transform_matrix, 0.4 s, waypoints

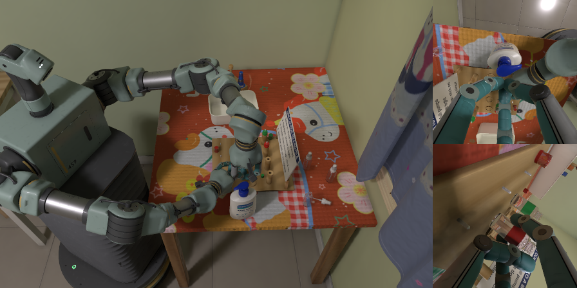R 497 300 41, 2 91 -41, 1 41 91, 29, tips 0 29 103, 20 6 152, -18 5 151. L 596 172 236, 0 0 -100, -40 -92 0, 0, tips 0 5 146, 7 -5 147, -8 -5 147. Base. Camera 828 -375 1102, -32 55 -77, 88 48 -3
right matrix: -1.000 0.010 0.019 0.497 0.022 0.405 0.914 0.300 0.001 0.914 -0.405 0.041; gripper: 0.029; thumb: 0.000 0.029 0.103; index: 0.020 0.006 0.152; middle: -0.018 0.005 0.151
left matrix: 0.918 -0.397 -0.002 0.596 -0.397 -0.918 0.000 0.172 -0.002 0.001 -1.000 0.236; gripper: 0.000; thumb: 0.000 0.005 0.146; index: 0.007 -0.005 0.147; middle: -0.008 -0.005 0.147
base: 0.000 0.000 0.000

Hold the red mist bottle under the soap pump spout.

right matrix: -0.988 0.156 0.014 0.433 0.099 0.555 0.826 0.227 0.121 0.817 -0.564 0.086; gripper: 0.015; thumb: 0.000 0.028 0.102; index: 0.001 0.002 0.145; middle: 0.000 0.002 0.145
left matrix: 0.918 -0.397 -0.002 0.596 -0.397 -0.918 0.001 0.172 -0.002 0.000 -1.000 0.215; thumb: 0.000 0.001 0.145; index: 0.002 -0.003 0.144; middle: -0.003 -0.002 0.144
